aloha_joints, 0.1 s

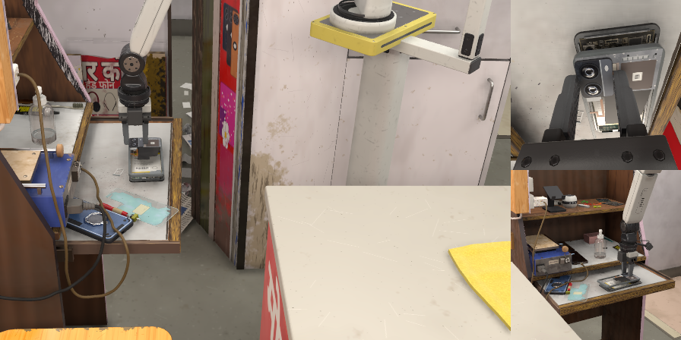R joints 46 72 84 0 23 -95, 437 -343 36, 0 0 -100, -76 65 0, 30. Camera 1336 716 798, -67 -53 -52, -65 76 5
[0.809, 1.264, 1.469, -0.002, 0.407, -1.665, 0.44]

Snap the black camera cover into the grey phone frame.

[0.814, 1.267, 1.465, -0.002, 0.407, -1.661, 0.43]
